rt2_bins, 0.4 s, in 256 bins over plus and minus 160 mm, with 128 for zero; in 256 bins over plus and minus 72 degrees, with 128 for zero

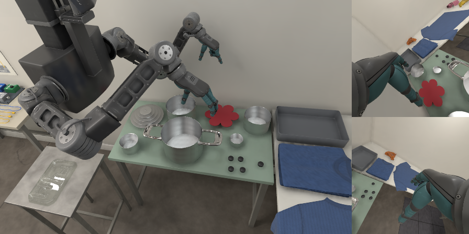R 602 -42 617, 0 0 -100, 100 0 0, 96, tips 15 -12 123, 21 106 124, 4 106 125, -13 107 122. L 482 436 487, 0 0 -100, -100 0 0, 72, tips 15 12 123, 16 -105 124, 6 -44 74, -10 -40 66. Base. Camera 837 -590 1171, -37 60 -71, 90 42 -11

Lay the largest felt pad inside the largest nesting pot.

0 128 128 128 128 128 128 0 128 128 128 128 128 128 128 128 128 128 128 128 128 128 128 128 128 128 64 128 128 128 128 128 128 128 128 128 128 128 128 128 128 121
